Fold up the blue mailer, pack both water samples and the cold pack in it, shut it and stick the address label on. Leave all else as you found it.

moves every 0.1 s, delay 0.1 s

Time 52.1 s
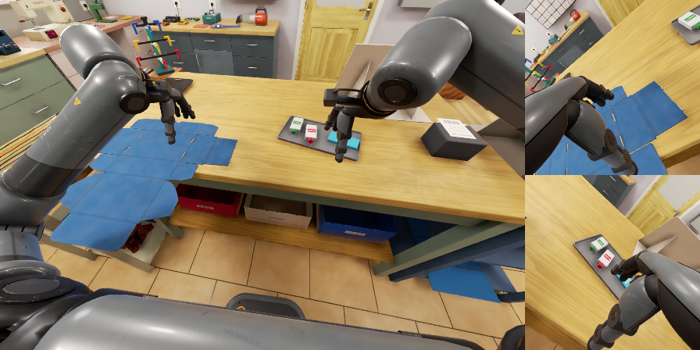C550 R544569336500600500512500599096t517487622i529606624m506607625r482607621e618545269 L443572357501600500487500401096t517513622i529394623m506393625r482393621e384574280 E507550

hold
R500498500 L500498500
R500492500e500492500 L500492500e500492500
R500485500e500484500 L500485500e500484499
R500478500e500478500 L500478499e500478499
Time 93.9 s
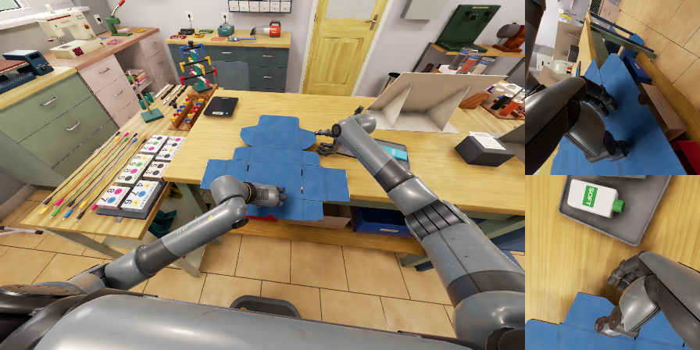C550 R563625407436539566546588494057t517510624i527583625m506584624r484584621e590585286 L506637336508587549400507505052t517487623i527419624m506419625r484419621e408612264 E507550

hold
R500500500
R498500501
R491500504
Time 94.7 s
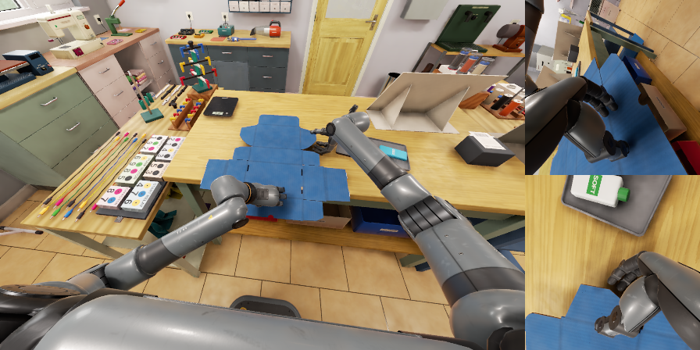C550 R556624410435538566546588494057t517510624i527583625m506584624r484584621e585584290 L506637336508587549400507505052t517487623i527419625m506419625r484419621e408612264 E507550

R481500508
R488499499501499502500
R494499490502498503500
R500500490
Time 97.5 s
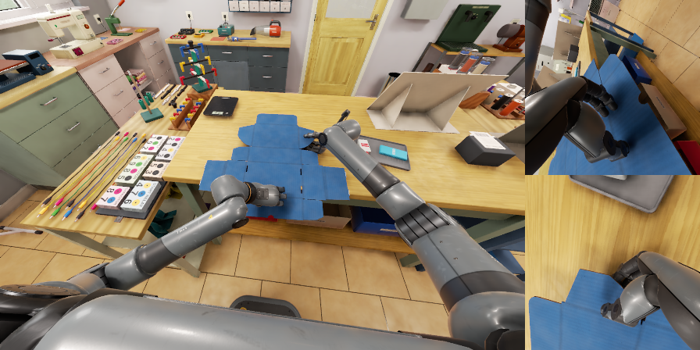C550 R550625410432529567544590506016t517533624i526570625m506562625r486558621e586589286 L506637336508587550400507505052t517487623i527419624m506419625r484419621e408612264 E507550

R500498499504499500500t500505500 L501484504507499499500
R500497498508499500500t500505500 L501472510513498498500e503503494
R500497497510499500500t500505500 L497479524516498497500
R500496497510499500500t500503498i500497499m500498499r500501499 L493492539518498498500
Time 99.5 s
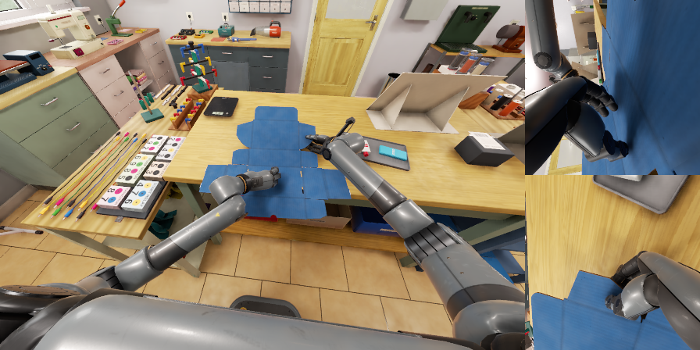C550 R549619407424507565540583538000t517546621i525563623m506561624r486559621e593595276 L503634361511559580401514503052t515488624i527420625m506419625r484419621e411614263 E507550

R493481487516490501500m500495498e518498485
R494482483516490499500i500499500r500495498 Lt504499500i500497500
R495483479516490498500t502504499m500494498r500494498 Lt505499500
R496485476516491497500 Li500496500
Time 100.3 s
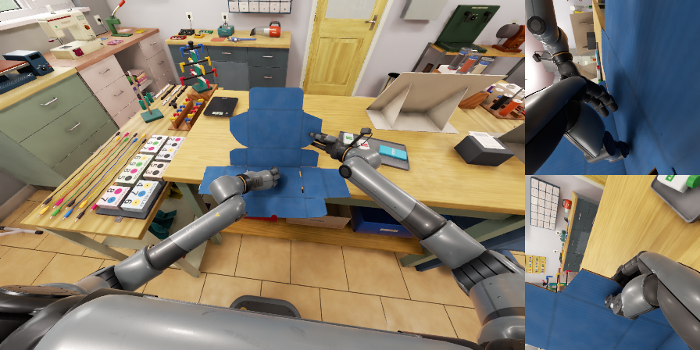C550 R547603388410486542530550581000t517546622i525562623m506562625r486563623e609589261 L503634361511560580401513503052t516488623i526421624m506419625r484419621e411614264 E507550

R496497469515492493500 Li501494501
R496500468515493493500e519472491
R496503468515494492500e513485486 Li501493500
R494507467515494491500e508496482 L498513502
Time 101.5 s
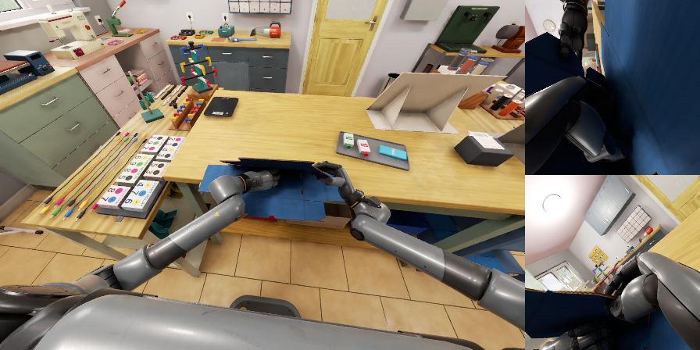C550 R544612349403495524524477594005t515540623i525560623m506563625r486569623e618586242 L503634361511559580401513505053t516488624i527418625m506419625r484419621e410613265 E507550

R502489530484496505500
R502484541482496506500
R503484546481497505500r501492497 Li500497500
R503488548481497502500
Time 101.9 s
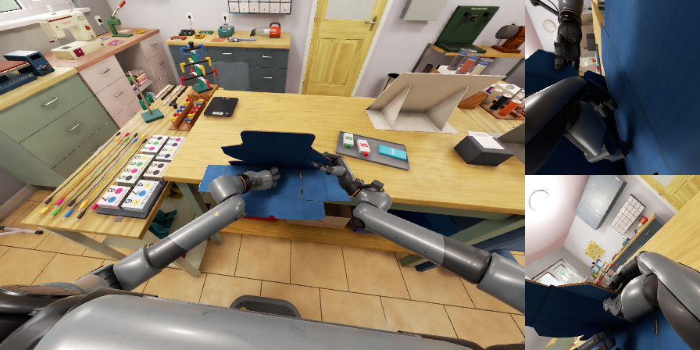C550 R545606358402491520521492598003t517541623i525560623m506561624r486565621e619581250 L503634361511559580401512504053t516488624i527418625m506419625r484419621e410613265 E507550

R503492551482497500500m500497500r500495498 Li500497500
R503498553483498499500t501507498 Lt508498500
R503501550484499497500m500496499 Li500498500
R502500533489500497500i500499499
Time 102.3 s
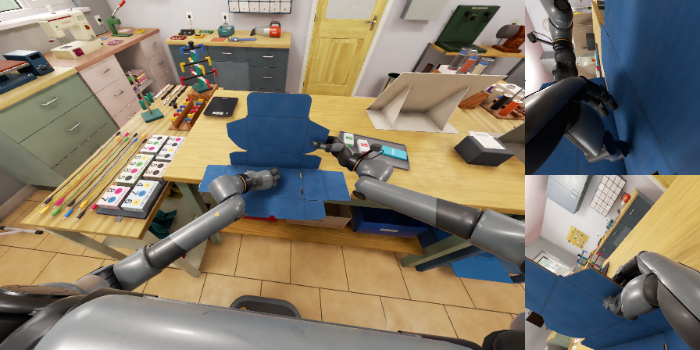C550 R546602380401496516515520597000t518544622i525561624m506560625r486560619e614567271 L503634361510559580401512504053t517487623i527418625m506419625r484419621e411613264 E507550

R501498514i500497499r500502501
Li500500499
R502499502t502506498 L500513499i500501500
hold
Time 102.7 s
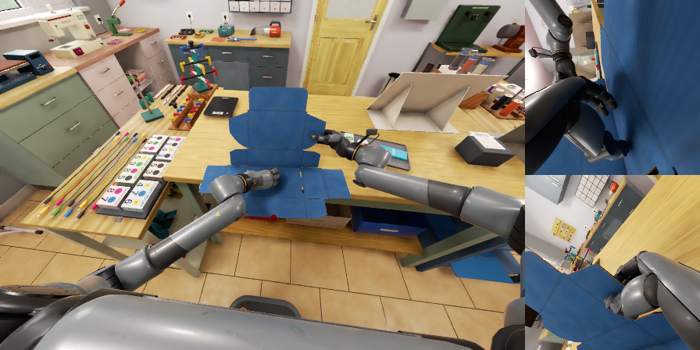C550 R546602385401499516515526595000t517544622i525561624m506560624r486561620e613565274 L503634361510559580401512503053t517487623i527416624m506419625r484419621e411614264 E507550

R503500503500501500500 L500513502497502501500t508499500i500502500
R503499503500502500500 L499513505497503501500
R504500503500503500500 L498513508497503500500t508500501i500503500
R505500503500504500500 L499513508498503500500
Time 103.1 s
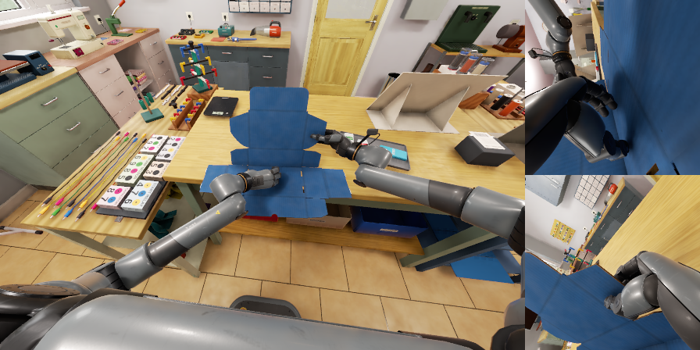C550 R547602386402499518517526595000t517545622i525561624m506560625r486562620e614566273 L504634362512559580401512506051t517485623i527417624m506419625r484419621e410612267 E507550

R505501503500504500500m500496499 L499513508498504501500i500503500
R504501503500503500500 L498513508497504501500t508502501i500504500
L497513506t507503501
hold
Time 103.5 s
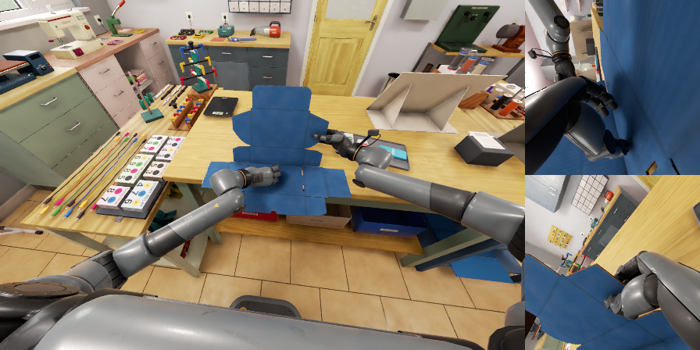C550 R549602386403499523522525594000t517544622i525561624m506560625r486562620e614568271 L504634365516559579401512511051t517485624i527418625m506419625r484419621e408609272 E507550

hold
R501505515492499500500t502505499m500497499 Lt508504500i500504500
R504510528485498500500t501502500i500499500m500499500
R511511530484500500500t500499500i500501500m500501500 Li500504500
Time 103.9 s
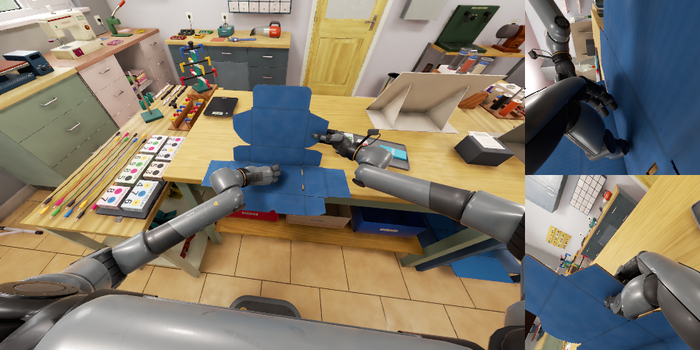C550 R549603389402499522521529593000t517544622i525561624m506560625r486562620e613566274 L504634366516559579401511511051t517486624i527418625m506419625r484419621e407609273 E507550

R518509523486502500500i500501500m500502500r500502500 Lt508504500
R527507513490505500500t500498500i500502500m500503500r500503500
R532505504493507501500t500498500i500502500m500503500r500503500
R534505501495508501500t500492500i501506500m500505500r499506500
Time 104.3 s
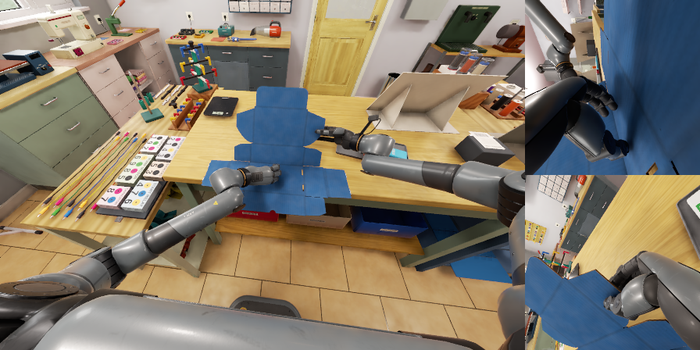C550 R556606397403504523522547585003t517543623i525563624m506562625r486563620e607557284 L505634365516559579401512512051t517486623i527419625m506419625r484419621e408608272 E507550

R530504499496507500500t500483501i501512501m500510500r499511501 Lt508504500
R518504492501499494500t500478501i502517501m500514500r499513501 L497513501494499501500t508504500
R503502485507489487500t500477501i502519501m500516500r499514501 L497512502490499502500
R497501482510485484500t500479500i502519500m500517500r499516501 L497512502488499503500
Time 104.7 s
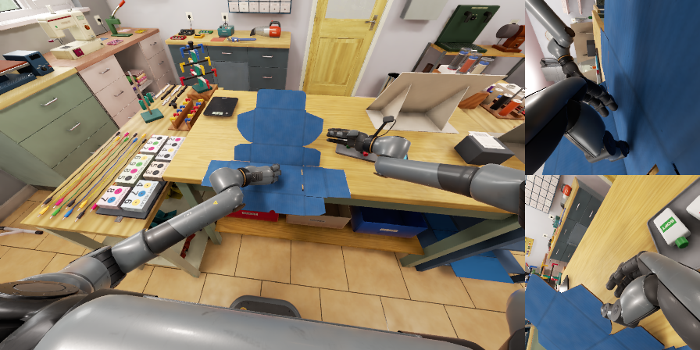C550 R568608396405507530529550582029t517528624i526575625m506572625r485574621e611555280 L505634366516561578401512511052t517488623i527420625m506419625r484419621e407608273 E507550

R496501481510484483500t500482500i502516500m500515500r498517500 L496512502488499502500
R496501480510484484500i501509499m500509499 L496513501489499502500t508503501e502496508
R496499480510484484500i500502499r500504499 L497513501489499503500e503497508
R496501480510485483500i500498500r500499499 L497513501488499503500e502495510
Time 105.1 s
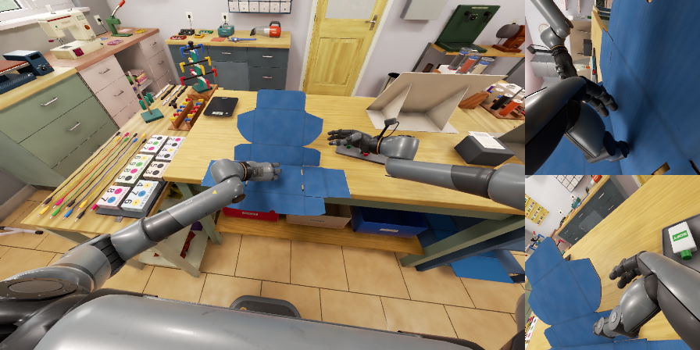C550 R567609386404527511519530593072t517505624i528595625m506590625r483593622e613551277 L505634366515570569401511510052t516488623i527420625m506419625r484419621e407604279 E507550

R496501480510485484500i500496500r500497500 L497513501488499502500i500501501e501494511
R495500480510484484500 L497514501489499502500e501494510
R495500480509484484500 L497514501489499502500
R495500480509484484500 L496514501488499502500
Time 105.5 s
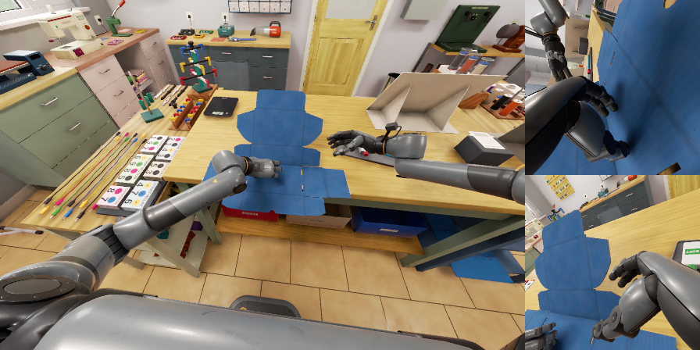C550 R565609374415553494500510599072t517503624i528592625m506591624r483591621e616545273 L505634366513580559401510508052t516489624i526421625m506419625r484419621e408601286 E507550

R495501480510485484500 L497514501488499503500t509502500i500499500
R495501480510485484500 L497515501489498503500
R494501480510485484500 L497515500489498502500i500498500
R493500479510485484500 L497515500488499502500t508501501i500498500
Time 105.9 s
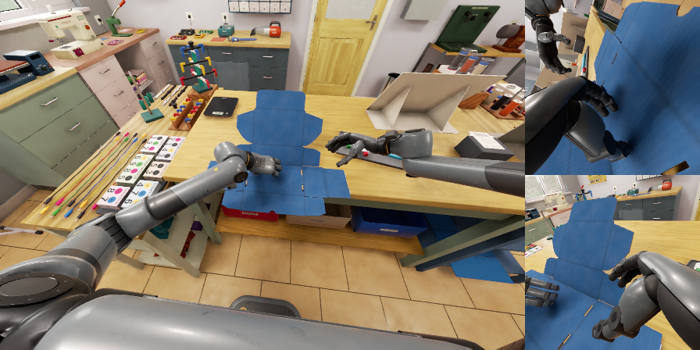C550 R564610366430571488481499598072t517503624i528591624m506591624r483591621e618541269 L505634367510586549401508507052t517489624i526421625m506419625r484419621e409598289 E507550

R492501477510485484500 L497515501488499502500
R488503474512487485500 L498515500489499502500
R482504472514489487500 L498515500489499502500i500498500
R478505472515494491500 L498515500490499502500
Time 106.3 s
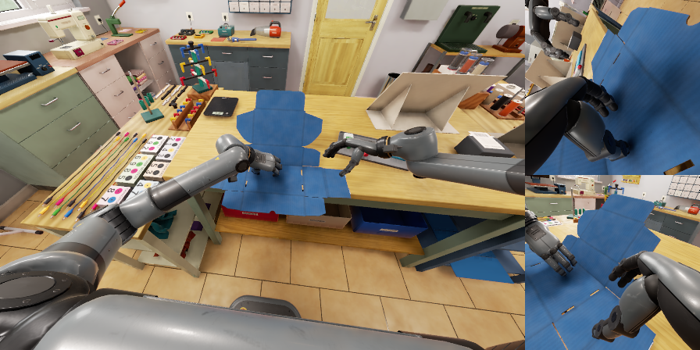C550 R560611353454589491458488590072t517503624i528591624m506591624r483591621e621535260 L505634367507593536400506505052t517488624i527420625m506419625r484419621e412595295 E507550

R477505476514498496500 L498515499492499501500t508501500
R477507477513500498500 L498515499492500501500
R480507480511500499500 L498515499493500501500i500497500
R482507483509500499500 L498515499494499501500t508501500
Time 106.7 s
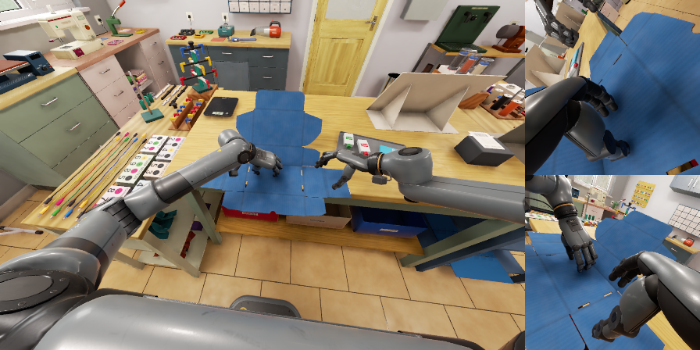C550 R550613342461591509454472584072t517503624i528591624m506591624r483591621e625542249 L505634367505596527400504505052t517488624i527420625m506419625r484419621e414593298 E507550

R484506485509500499500 L498515499494499501500
R484506486509500499500 L498515499494499500500
R484506486508500499500 L498514498495499500500t507501500
R480507482510500500500 L498514499494499501500
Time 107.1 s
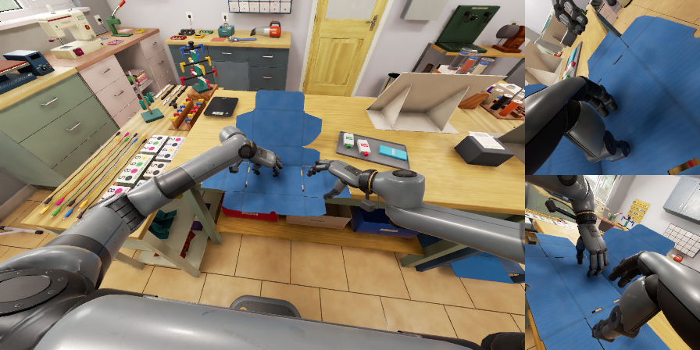C550 R543615336462590522453461579072t517503624i528591624m506591624r483591621e627554241 L505634367504597522400504504052t517488623i527419624m506419625r484419621e415593299 E507550

R476508478513500500500e495553468 L498514499493499501500
R475509476514500499500e489558463 L498514500493499501500
R472513477515501500500e478567458 L498514500492499501500t506501501
R469521479516501502500e460578449 L498514500491499501500
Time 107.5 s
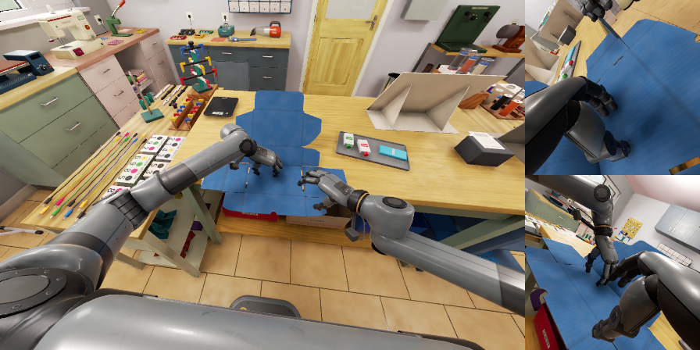C550 R535617328463585537454448572072t517503624i528591624m506591624r483591621e624571230 L505634367503599516400503504052t518488623i527419624m506419625r484419621e417592301 E507550

R469529484516500504500e439582441 L498514500491499501500t505501501
R472536493513500506500e420573444 L498514499491499501500
R476537500510500507500e417554458 L498514499492499501500t504500501
R484525502505500505500e446528477 Li500497501
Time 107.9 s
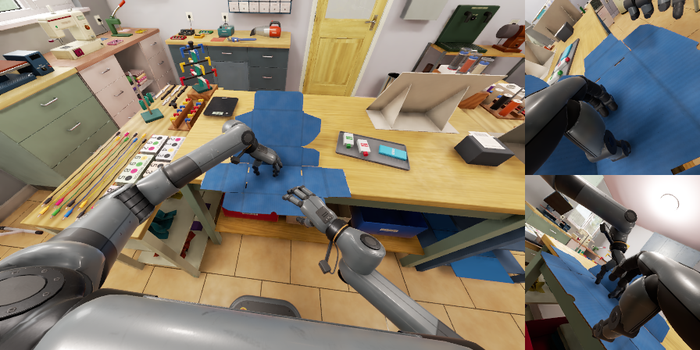C550 R522629322460571558459429557072t517503624i528591624m506591624r483591621e591609204 L505635367501600503400501503052t519488624i527419624m506419625r484419621e421590305 E507550

R493508503502500503500 Lt502500501
hold
Lt501501500m500501500
hold
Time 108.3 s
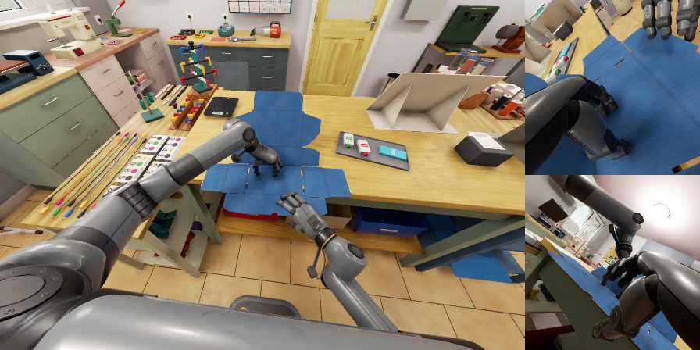C550 R519633322457567561461426554072t517503624i528591624m506591624r483591621e586611202 L505634367500600501400500503052t519488624i527419625m506419625r484419621e422589305 E507550

Lt500501500i500497500
R499501503
R500502504
R500502504 Lt499501500
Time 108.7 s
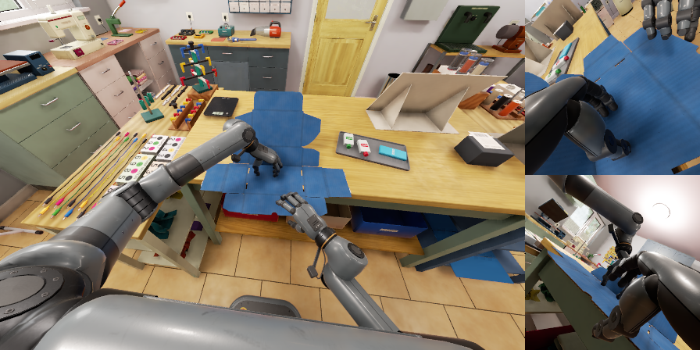C550 R519633323457567561461426554072t517503624i528591624m506591624r483591621e586611202 L505634367501600501400501503052t519488624i527419625m506419625r484419621e422590305 E507550

hold
hold
R500500503 Lt498500500
R500500508 L498514502499502501500
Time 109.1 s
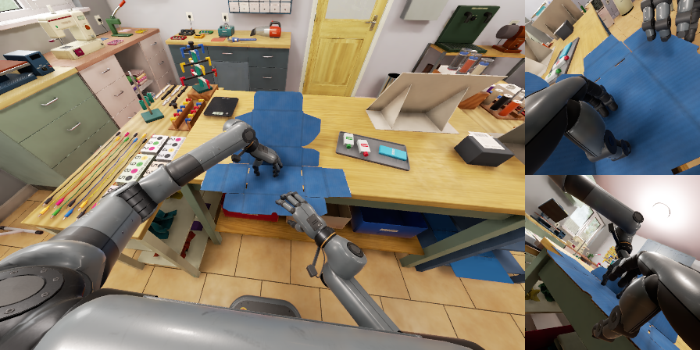C550 R519633323457567561461426555072t517503624i528591624m506591624r483591621e586611203 L505634367501600501400501502052t519488624i527419625m506419625r484419621e422590305 E507550

R500501514500501500500 L499514504498503501500
R500502518 L499515506499504501500t497500499m500499500
R500500519499502499500 L499515506499504501500t496500499
R499492522495505497500
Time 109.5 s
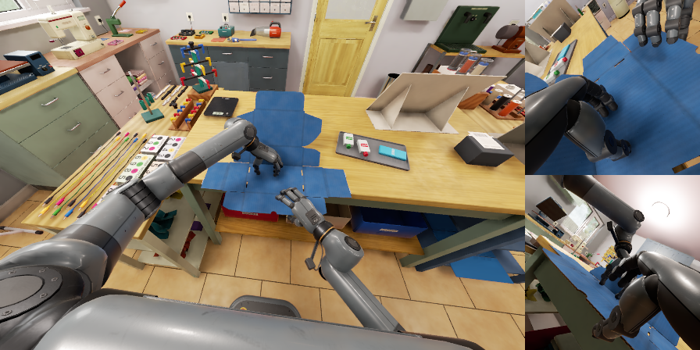C550 R519632329458567561462426555072t517502624i528591624m506591624r483591621e587613209 L506635369501600500400501507052t519488623i527419625m506419624r484419621e424589307 E507550

R498483524490509494500 Lt496500500
R498479524487512492500 Lt496500501
R499481523486514492500t498506500 Lt498499501m500500501
R498483522485516493500t498509501 L498515498t500498501i500499501
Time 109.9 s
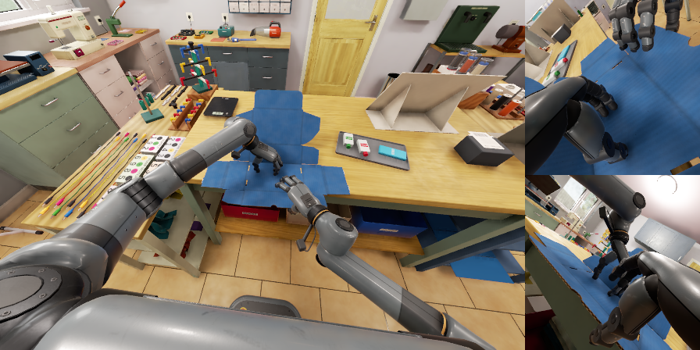C550 R518626336472579555465439571080t518495623i528591624m506591624r483591621e602606226 L505635370501600501400501507055t513490623i527418625m506419624r484419621e424588307 E507550

R497485522486516494500t498510501 L498515497499501501500t503497500
R497487523487516495500t500510501 Lt504493500i500502500m500501500
R498490522487517496500t501510501 Lt504489500i500505500m500502500
R499494519485517497500t503511501 Lt504487499i500506499
